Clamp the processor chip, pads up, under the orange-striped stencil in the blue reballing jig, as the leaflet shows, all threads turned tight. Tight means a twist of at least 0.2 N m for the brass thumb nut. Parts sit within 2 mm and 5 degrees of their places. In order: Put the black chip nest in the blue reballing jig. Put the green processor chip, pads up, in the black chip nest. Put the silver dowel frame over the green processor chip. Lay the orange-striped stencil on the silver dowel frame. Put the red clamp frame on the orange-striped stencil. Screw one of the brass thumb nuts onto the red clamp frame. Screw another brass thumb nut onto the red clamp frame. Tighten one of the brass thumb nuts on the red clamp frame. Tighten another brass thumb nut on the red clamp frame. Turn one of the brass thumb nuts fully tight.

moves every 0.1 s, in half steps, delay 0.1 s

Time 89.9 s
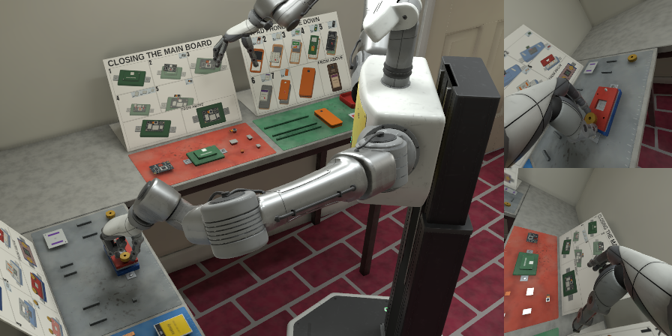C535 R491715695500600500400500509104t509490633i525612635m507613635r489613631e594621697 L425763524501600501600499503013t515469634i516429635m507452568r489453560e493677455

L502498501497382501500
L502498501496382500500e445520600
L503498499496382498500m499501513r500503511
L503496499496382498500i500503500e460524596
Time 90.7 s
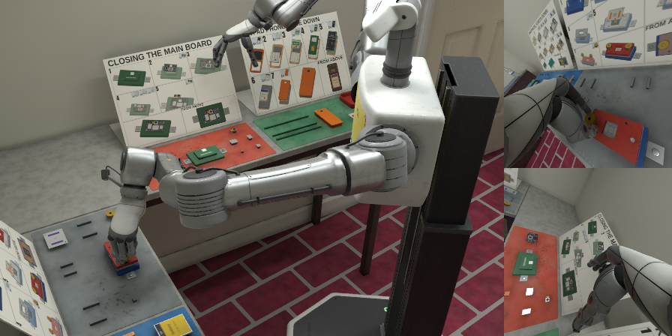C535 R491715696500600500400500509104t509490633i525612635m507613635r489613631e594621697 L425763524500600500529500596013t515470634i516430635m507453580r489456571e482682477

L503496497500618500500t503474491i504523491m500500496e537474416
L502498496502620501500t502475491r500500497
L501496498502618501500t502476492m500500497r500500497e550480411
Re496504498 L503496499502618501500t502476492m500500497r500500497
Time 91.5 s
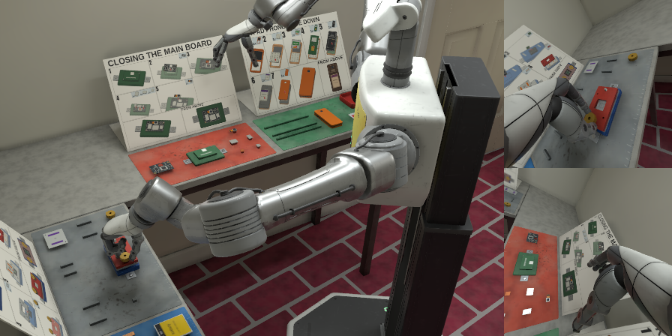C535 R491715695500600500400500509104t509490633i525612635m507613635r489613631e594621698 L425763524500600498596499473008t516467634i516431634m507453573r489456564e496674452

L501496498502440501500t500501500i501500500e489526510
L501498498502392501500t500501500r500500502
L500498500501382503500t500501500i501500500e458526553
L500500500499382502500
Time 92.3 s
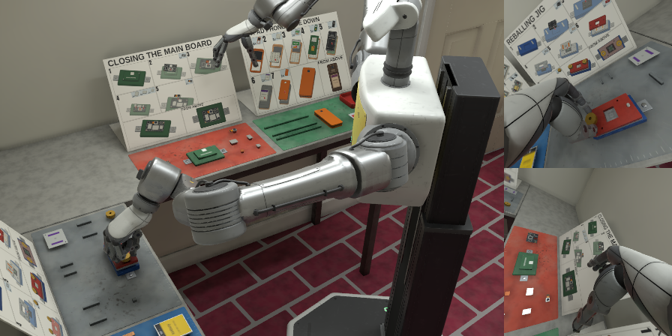C535 R491715696500600500400500509104t509490633i525612635m507613635r489613631e594621698 L425763524500600502565499576013t515470634i518429635m507453574r489456566e484681472

L502496501496396498500t500499500m500500505
L503498499496474498500t501493499
L503500499498558499500t502483496i502512497m500500498r500499498e510486469
L503498497498606499500t503475492i504521493m500500496r500500497
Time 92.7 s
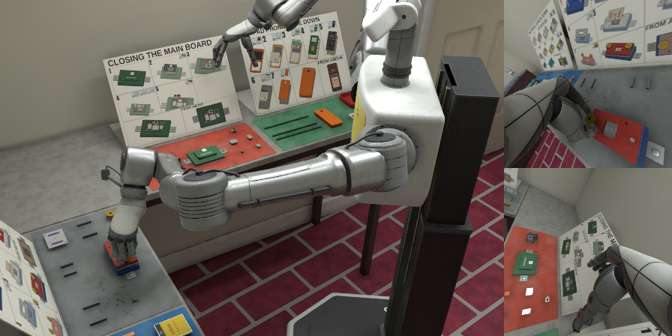C535 R491715696500600500400500509104t509490633i525612635m507613635r489613631e594621697 L425763524500600501522499598011t515469634i516430635m507453580r489457571e481684480

L504498495500618500500t502479493i503519494r500500497e537476420
L502498496502618501500t502483494i502515495m500500497r500500497
L502498496502618501500t501486496i501512496m500500497r500500497e550480411
Re495504506 L502498496502618501500t501488497i501510497m500500497r500500497
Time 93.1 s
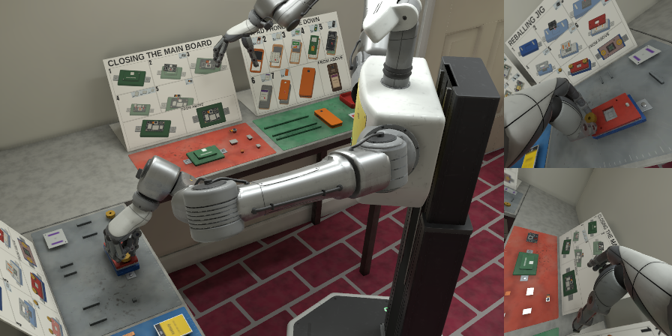C535 R491715696500600500400500509104t509490633i525612635m507613635r489613631e594621697 L425763524501600499585500553008t516466634i517431635m507453576r489457568e487679465

L502498496502620501500t501489497i501509497m500500497r500500497e549476432
L502498496504618502500t501489497i501508497m500500497r500499497
L502496496504602500500t501492498i501506498r500500498
L499496497504526500500t500498500i500503500m500500501r500500501
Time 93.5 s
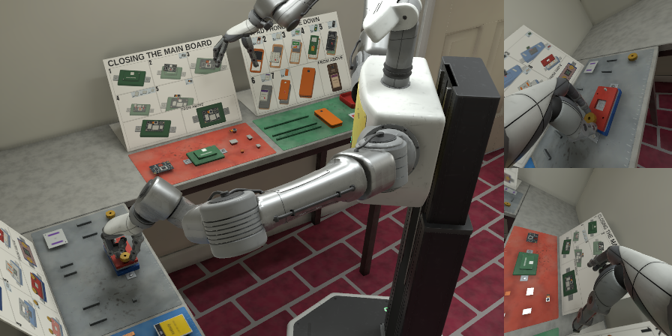C535 R491715696500600500400500509104t509490633i525612635m507613635r489613631e594621697 L426763524500600498596499473009t516467634i516430635m507453572r489456564e496674451

L498496499502440501500t500501500i500501500m500500502e489524510
L499498497502392501500t500501500i500500501
L500498500501382503500t500501500i500499500e457528555
L500498500499382502500
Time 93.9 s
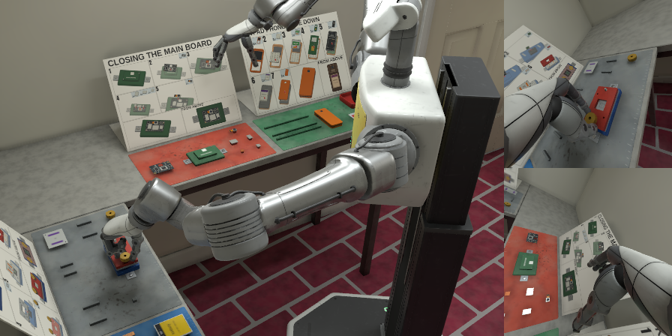C535 R491715695500600500400500509104t509490633i525612635m507613635r489613631e594621698 L425763524501600500600499492012t515469634i516429635m507453573r489456565e495676452

L499498502497382501500t500501500i500499500e444518589
L502498501498382499500
L502496501496380498500t500499500i500501500m499500507r500500507e451522601
L503498499496380498500t500497499
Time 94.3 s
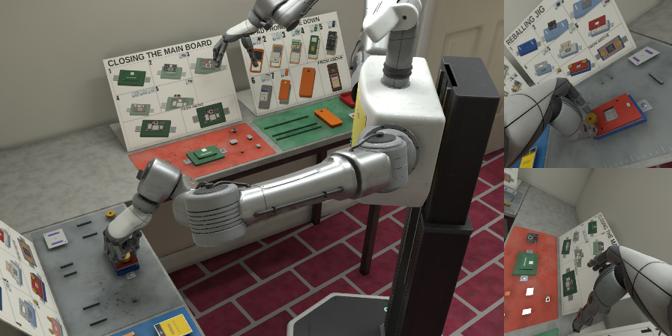C535 R491715696500600500400500509104t509490633i525612635m507613635r489613631e594621697 L425763524500600502565499576014t515471635i517428636m507453573r489456565e484682472

L502498501496398498500t501492498i501507498m500500505r500500504
L504500500496474498500t501485496i501513496m500499498r500499498e488510530
L501498498498558499500t502479494i503519494m500500496r500500497
L502496496500606500500t502476492i503522492r500500497e526472428
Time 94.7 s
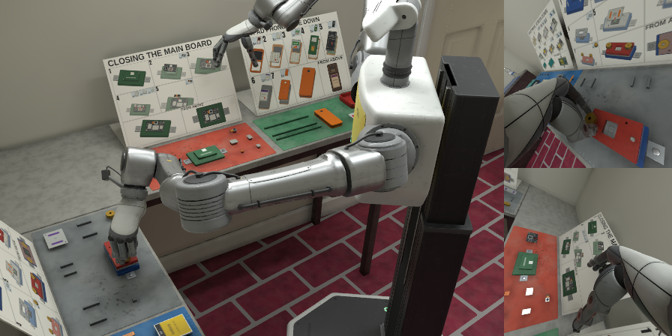C535 R491715696500600500400500509104t509490633i525612635m507613635r489613631e594621697 L425763524500600500522500598010t516468634i517430635m507453579r489456570e481685480

L502498496500618500500t502477492m500500497r500500497
L501498498500618500500t502478492i503519493m500500497r500500497e543476416
L503498499502618501500t502480493i503517494m500500497r500500497
L501498498502620501500t501481494i503516495m500500497r500499497e553480419
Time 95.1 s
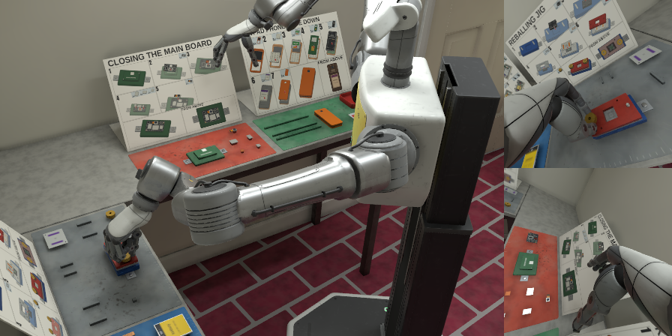C535 R491715696500600500400500509104t509490633i525612635m507613635r489613631e594621697 L425763524501600499589500545009t516467634i517432634m507453573r489456566e490679460

L501498498502620501500t501483495i503516495m500500497r500499497
L503496499503618499500t501483495i502515495m500500497r500499497e536470455
L503498499504610500500t501484495m500499497e520452481
L501496498504572500500t501485496i502515496r500499498
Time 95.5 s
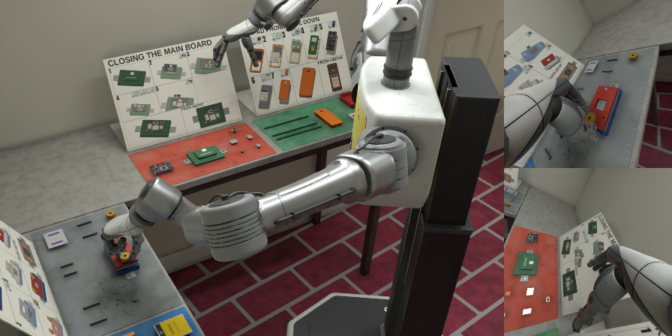C535 R491715695500600500400500509104t509490633i525612635m507613635r489613631e594621698 L425763524501600498593499464009t516466634i516431635m507453570r489455562e497672451

L500496500504530502500t501485496
Lt501485496m500499499r499499499
Lt500486496i502513496
L501498498503492499500t500490497i501509497r500499500
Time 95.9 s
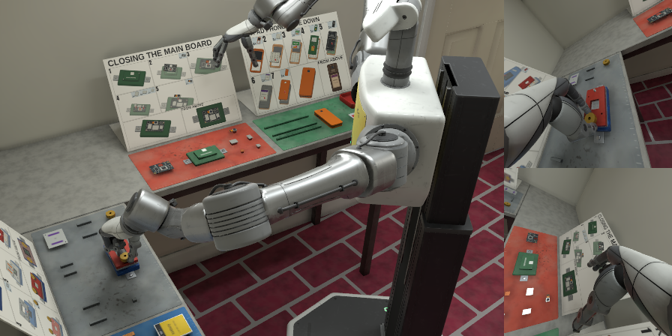C535 R491715695500600500400500509104t509490633i525612635m507613635r489613631e594621697 L425763524500600499583500444010t516467634i517431635m507451568r489454560e497670451

L501498498501454498500t500497499i500503499r501500500
L501498498500410500500t500501500i500499500m500501501
L501498498499386502500e473546530
L500498500499382502500
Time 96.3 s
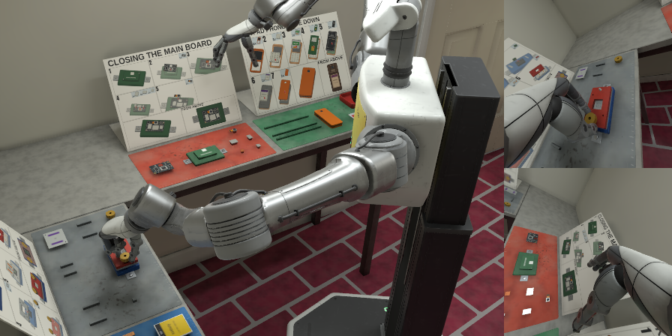C535 R491715696500600500400500509104t509490633i525612635m507613635r489613631e594621697 L425763524501600500596499472012t515468634i516430635m507451568r489454560e497675450

L502498501497382501500t500501500i500499500e446522574
L502498501498382499500t500501500i500498500
L502498501497382501500e446520594
L503500499496382498500t500499500i500501500m500501512r500503511
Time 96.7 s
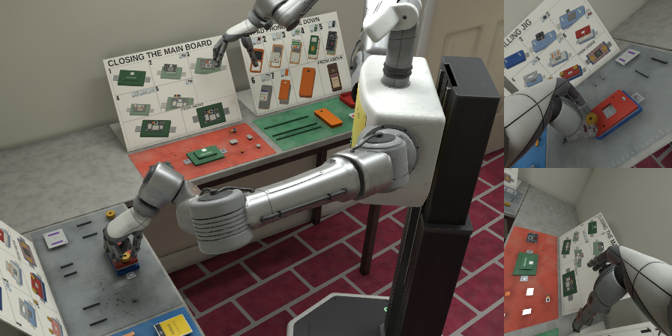C535 R491715696500600500400500509104t509490633i525612635m507613635r489613631e594621698 L425763524500600502579499561015t515471634i516428635m507452568r490454560e486682467

L502498501496382498500i500499500e456526601
L504498502496396498500t501491498i501507499m500500508r500501508
L504496500496474498500t502480494i503517495m500499499r499499499
L503498497496560498500t503472490i504526491m500500496r500500497e512484468
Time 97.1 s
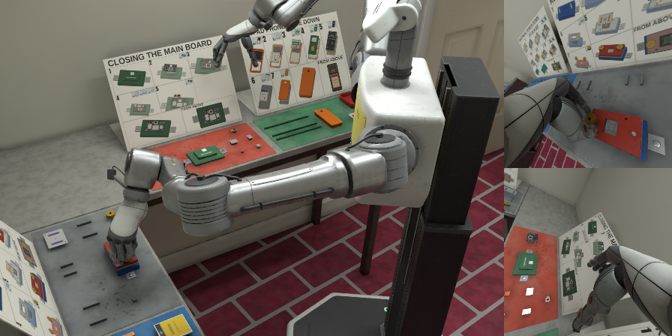C535 R491715696500600500400500509104t509490633i525612635m507613635r489613631e594621697 L425763524499600501522499598012t515469634i517429635m507453579r490457570e481686479

L502496496498608499500t502476491i503523491r500500497
L502496496500616500500t502476492i503521492m500500497r500500497
L502498496502618501500t502477492m500500497r500500497e545478411
L501496498502620501500t502478493i503519494m500500497r500500497
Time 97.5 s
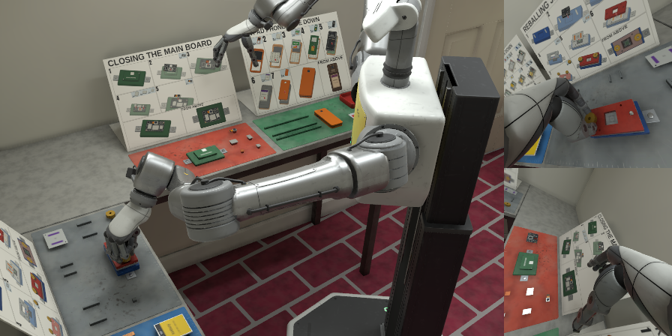C535 R491715695500600500400500509104t509490633i525612635m507613635r489613631e594621697 L425763524501600500571500570008t516467634i517432634m507453575r489456567e485682469

L501496498502620501500t501480493i502517494m500500497r500499497e552478420
L501498498502620501500t501481494i502516495m500500497r500499497
L503498497504620502500t501483495i502514496m500500497e540468452
Re496504505 L503498499504604502500t501488497i502510497
